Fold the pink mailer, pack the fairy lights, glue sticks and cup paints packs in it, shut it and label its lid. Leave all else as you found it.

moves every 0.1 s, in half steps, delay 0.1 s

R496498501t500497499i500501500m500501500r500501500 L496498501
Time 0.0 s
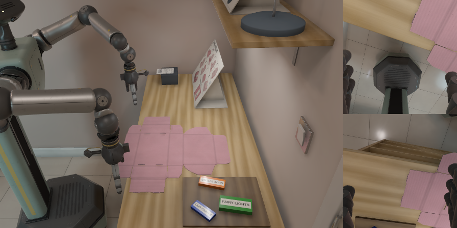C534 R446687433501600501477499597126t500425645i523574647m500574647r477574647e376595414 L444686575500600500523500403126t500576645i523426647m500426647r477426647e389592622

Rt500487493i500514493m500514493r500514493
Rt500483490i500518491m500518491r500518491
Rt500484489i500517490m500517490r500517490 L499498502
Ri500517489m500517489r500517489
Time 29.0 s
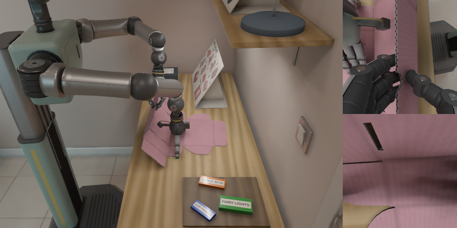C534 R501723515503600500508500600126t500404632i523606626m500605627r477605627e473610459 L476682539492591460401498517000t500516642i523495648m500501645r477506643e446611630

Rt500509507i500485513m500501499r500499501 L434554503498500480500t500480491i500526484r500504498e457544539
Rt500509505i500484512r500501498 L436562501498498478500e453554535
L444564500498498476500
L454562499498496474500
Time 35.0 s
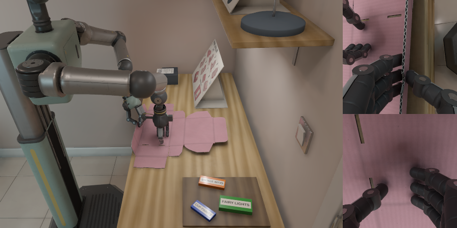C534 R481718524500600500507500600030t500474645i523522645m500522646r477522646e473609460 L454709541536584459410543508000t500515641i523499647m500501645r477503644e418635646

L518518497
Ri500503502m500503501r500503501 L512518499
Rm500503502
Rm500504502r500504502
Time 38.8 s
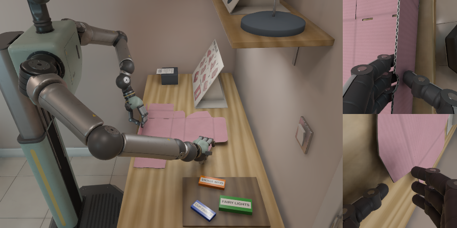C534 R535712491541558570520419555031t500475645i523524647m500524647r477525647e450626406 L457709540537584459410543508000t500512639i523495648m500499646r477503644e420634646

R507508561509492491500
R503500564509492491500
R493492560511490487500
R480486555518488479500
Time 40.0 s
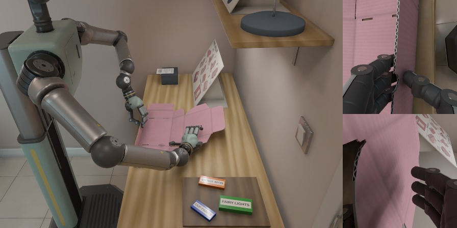C534 R525707513538521590483406530032t500474645i523524647m500524647r477525647e447641413 L457709540537584459410543507000t500512639i523495648m500499646r477503644e420634646

R496496500500498494500i500495500m500495500r500494500
R496496500500496494500i500495500m500495500r500494500
R494498500500496494500i500495500m500495500r500494500e506498504
R494498500501496492500i500495500m500495500r500494500
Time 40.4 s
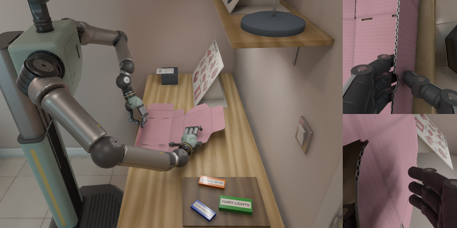C534 R524706513537519591478407528027t500474645i523519647m500519647r477518647e447641413 L457709540537584459410543507000t500512639i523495648m500499646r477503644e420634646

R496498500501498492500i500495500m500495500r500494500
R494498500500498494500i500495500m500495500r500494500
R494496500501496492500i500495500m500495500r500494500
R496496498501496492500i500495500m500495500r500494500
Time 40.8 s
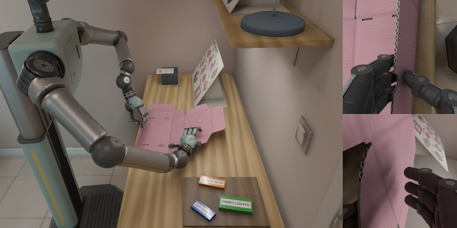C534 R523706512536517592473408528022t500474646i523514647m500514647r477512647e447642413 L457709540537584459410543507000t500512639i523495648m500499646r477503644e420634646

R494496498501496492500i500495500m500494500r500494500
R488488499501490484500i500495500m500494500r500494500
R482478499500484474500i500495500m500494500
R474464500497476464500i500495500
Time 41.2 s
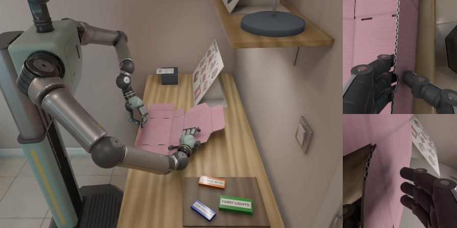C534 R521704512532512594461411525016t500474646i523509647m500508647r477506647e447642413 L457709540537584459410543507000t500512639i523495648m500499646r477503644e420634646

R464456501495472456500t500505499i500499499m500499499r500498499
R456454501492470451500t500508497i500499498m500499498r500497498
R450456500488470449500t500511497i500498498m500498498r500496498
R444462502486474451500e517436481
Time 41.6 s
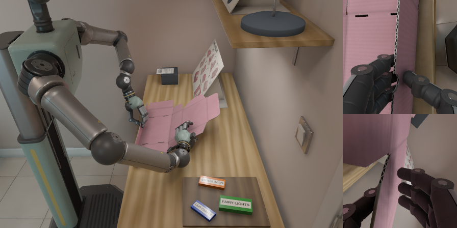C534 R513694512516509598429432518010t500477645i523506645m500505646r477503646e449636410 L457709540537584459410543508000t500512639i523495648m500499646r477503644e420634646

R438468503484476451500t500507498m500498500e514430479
R429472505482480446500e502434472
R423482504480484444500t500504499i500498500m500498500r500499500e487448465
R421492506482490444500e473468460
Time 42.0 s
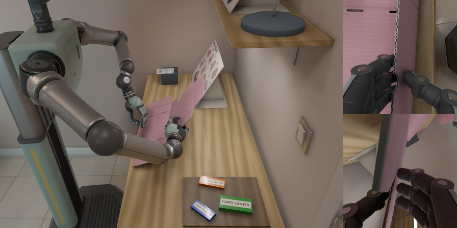C534 R499688513506518598407467512004t500481644i523505645m500503645r477500645e450621405 L457709540537584459410543508000t500512639i523495648m500499646r477503644e420634646

R417500506484494443500t500505499i500497500r500498500e465488461
R417512506486496443500i500496499e461508465
R417524508486498443500t500507498m500499500e464520473
R417536512490500443500e463540481
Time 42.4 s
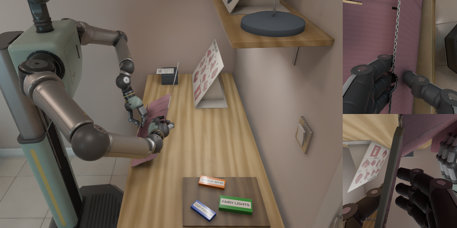C534 R482689514513526596401512510004t500480644i523504646m500501645r477499645e443617396 L456709540536584459410543508000t500512639i523495648m500498646r477502644e420634646

R425540510494500447500e469546490
R454528504496500468500r500498499
hold
R494506504502500500500r500494497
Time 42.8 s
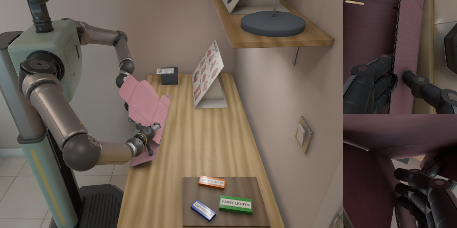C534 R471694515522526594410542509005t500478645i523502645m500501645r477502647e437623393 L456709540536584459410542508000t500512639i523495648m500498646r477502645e420634645

hold
hold
R512494501502500520500t500507498r500496498
R530488496503502540500t500502499r500499499
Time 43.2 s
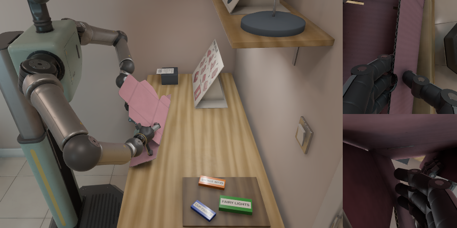C534 R471694515522527594409541509005t500478645i523502645m500501645r477502647e437624393 L456709540536584459410542508000t500512639i523495648m500498646r477502645e420634645

R544488495500504548500t500499500r500500499
R551494494496504550500i500501500m500501500r500501500
R561506493492504552500t500498500i500502500m500502500r500502501
R567520491488506553500r500502501
